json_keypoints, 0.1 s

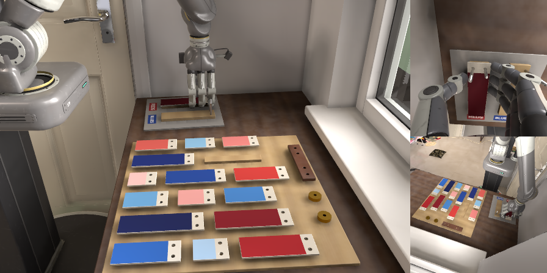R 477 270 34, -1 1 -100, 13 -99 -1, 46, tips 0 -36 176, 30 34 178, 0 34 178, -30 34 178. Camera 549 -877 548, -5 86 -50, 100 4 -2
{"arm": {"points": [478.2, 269.3, 153.7, 472.7, 302.7, 33.9, 481.3, 237.2, 33.5], "thumb": [0.0, -35.8, 175.9], "index": [30.3, 33.6, 177.8], "middle": [0.0, 33.6, 177.9], "ring": [-30.3, 33.6, 177.9]}}

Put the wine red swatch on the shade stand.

{"arm": {"points": [478.3, 269.4, 153.6, 472.4, 305.7, 33.8, 481.7, 234.5, 33.3], "thumb": [0.0, -38.6, 176.1], "index": [30.3, 37.1, 178.0], "middle": [0.0, 37.1, 178.0], "ring": [-30.3, 37.1, 178.1]}}
